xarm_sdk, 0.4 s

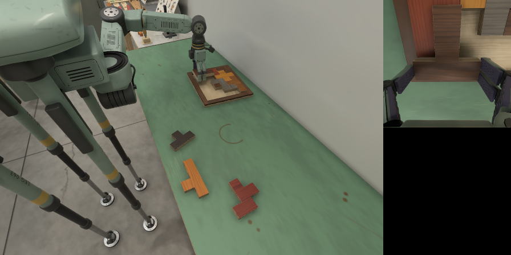R 637 236 49, -1 0 -100, -10 -99 0, 107. Base. Camera 270 -562 598, 24 62 -75, 92 -39 -2
arm.set_servo_cartesian([637.4, 236.1, 49.0, 179.8, 0.3, -5.9])
arm.set_gripper_position(756)
base.move(0.0, 0.0, 0.0)

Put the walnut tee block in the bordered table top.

arm.set_servo_cartesian([636.5, 236.2, 35.9, 179.8, 0.3, -5.8])
arm.set_gripper_position(687)
base.move(0.0, -0.1, 0.0)
